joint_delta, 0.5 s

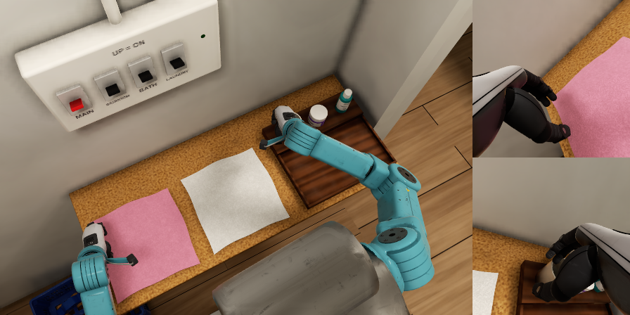R joints 37 39 -33 119 18 -96 67, 512 -259 146, 10 9 -99, 89 -46 5, 47, tips 15 16 124, 21 78 126, 4 78 125. L joints 9 25 1 124 22 -86 12, 451 300 93, 2 0 -100, -100 2 -2, 46, tips 15 -16 125, 21 -78 125, 4 -77 125. Torso joints 323. Base. Camera 86 98 1214, 35 -19 -92, -46 -89 0

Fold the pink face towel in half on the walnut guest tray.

R530360350494393444523500t500500500i499500500 L457505516488508552481501t500500500i500500501m500500501 B500500500
